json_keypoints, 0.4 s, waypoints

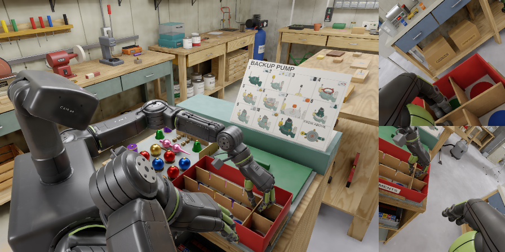R 218 -260 1124, 0 0 -100, 100 0 0, 96, tips 15 -12 123, 21 106 124, 4 106 125, -13 107 122, -28 104 102. L 514 -128 936, 1 -8 -100, -38 92 -8, 9, tips 15 -34 124, 24 -58 125, 7 -58 125, -10 -43 57, -22 -42 51. Base. Camera 72 -526 1531, 41 77 -48, 87 -49 -3
{"right": {"points": [218.4, -259.7, 1244.1, 160.2, -259.7, 1124.2, 276.2, -259.7, 1124.0], "thumb": [14.9, -12.0, 123.1], "index": [21.1, 105.6, 124.2], "middle": [3.9, 106.3, 125.3], "ring": [-12.5, 106.7, 121.6], "little": [-28.2, 104.4, 102.2]}, "left": {"points": [513.5, -118.0, 1056.0, 509.1, -114.7, 935.3, 519.8, -141.1, 937.6], "thumb": [14.7, -34.5, 124.4], "index": [23.7, -57.9, 125.3], "middle": [7.2, -58.3, 125.1], "ring": [-10.2, -42.6, 56.6], "little": [-22.0, -41.6, 51.3]}, "base": [0.0, 0.0, 0.000]}

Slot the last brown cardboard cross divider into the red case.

{"right": {"points": [218.5, -259.8, 1244.0, 160.2, -260.0, 1124.1, 276.2, -260.0, 1123.9]}, "left": {"points": [513.4, -117.1, 1070.8, 508.2, -112.1, 949.9, 520.4, -142.1, 952.5], "thumb": [14.8, -33.5, 124.4], "index": [23.8, -61.3, 125.4], "middle": [7.2, -60.8, 125.2], "ring": [-10.1, -42.4, 63.3], "little": [-22.0, -40.4, 57.3]}, "base": [0.0, -0.2, 0.000]}
